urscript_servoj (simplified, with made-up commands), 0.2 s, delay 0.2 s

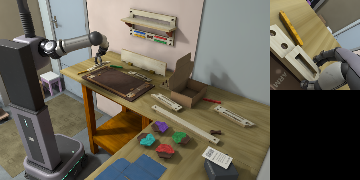R joints 129 62 28 101 -47 -44 -64, 453 -240 942, -4 -13 -99, 30 94 -14, 35, tips 12 15 104, 20 63 105, 6 63 105, -8 35 47. Torso joints 824. Base. Camera -941 -1185 1728, 78 35 -53, 41 -91 1
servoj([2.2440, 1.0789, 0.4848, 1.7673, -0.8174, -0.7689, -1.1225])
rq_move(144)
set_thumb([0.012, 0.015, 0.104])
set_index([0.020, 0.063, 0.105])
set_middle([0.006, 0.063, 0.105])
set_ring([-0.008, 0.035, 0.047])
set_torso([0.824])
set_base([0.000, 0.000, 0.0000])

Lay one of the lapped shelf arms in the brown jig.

servoj([2.3811, 1.2028, 0.3482, 1.8709, -0.9462, -0.8290, -1.1285])
rq_move(190)
set_thumb([0.014, 0.037, 0.099])
set_index([0.019, 0.052, 0.103])
set_middle([0.005, 0.052, 0.102])
set_base([0.000, 0.000, 0.0001])
